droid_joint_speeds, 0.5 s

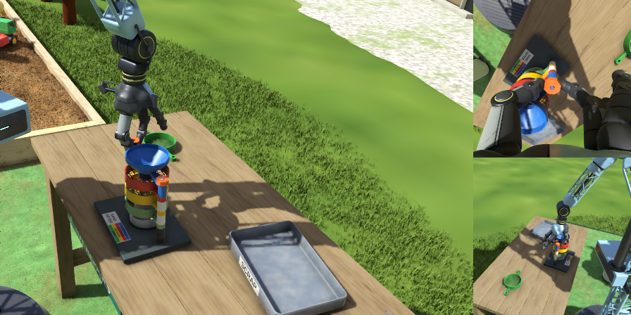R joints -38 30 28 126 -29 30 -14, 307 450 978, 1 0 -100, -21 98 0, 23, tips 0 -24 175, 30 113 166, 0 22 178, -30 114 166. Torso joints 584. Base. Camera 1096 -392 1652, -41 75 -52, 83 54 12

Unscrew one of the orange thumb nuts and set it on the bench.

[0.04, 0.01, 0.04, 0.00, -0.05, 0.00, -0.06, 0.82, 0.000, -0.028, 0.006, 0.000, 0.010, -0.007, 0.000, 0.041, 0.012, 0.000, 0.010, -0.005, 0.000, 0.000, 0.000, 0.000]
